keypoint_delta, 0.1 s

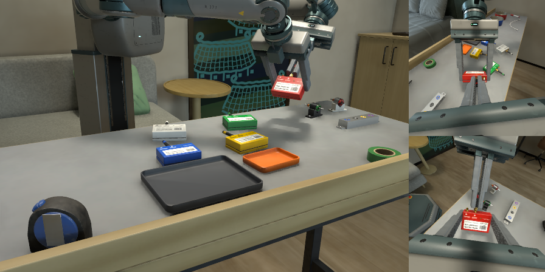R 231 186 950, 35 76 54, 83 1 -56, 79. L 242 160 979, -43 64 -63, -87 -13 47, 7. Camera 1095, 0 34 94, 100 0 0

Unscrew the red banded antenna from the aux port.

R499500498511499494489498509 L502500500505492488492508513
